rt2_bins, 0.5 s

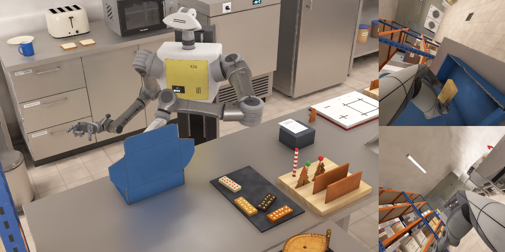R 259 -576 763, 99 14 3, 12 -93 34, 74, tips 9 -10 133, 17 112 134, 7 48 80, -11 44 71. L 670 -8 963, 37 31 -88, -65 76 -1, 18, tips 15 -26 134, 17 -73 135, 7 -48 68, -11 -47 60. Base. Camera 1983 459 1897, -84 -21 -50, -22 98 -4

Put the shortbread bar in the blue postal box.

0 128 128 128 128 128 128 73 128 128 128 128 128 128 128 128 128 128 128 128 171 84 93 133 119 127 247 128 126 127 128 130 127 128 128 128 128 128 128 128 128 128
